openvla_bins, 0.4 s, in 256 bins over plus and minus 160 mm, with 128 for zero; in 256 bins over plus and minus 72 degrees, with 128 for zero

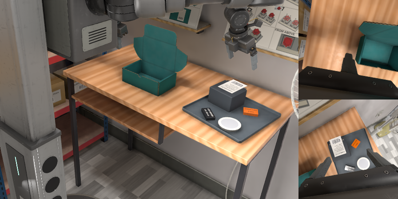R 364 -152 1357, 28 69 67, 57 44 -69, 110. L -145 -256 1660, 11 74 67, 78 35 -51, 0. Base. Camera 1584, 5 -86 -51

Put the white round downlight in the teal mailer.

114 172 111 126 132 136 255 128 128 128 128 128 128 1 128 128 128
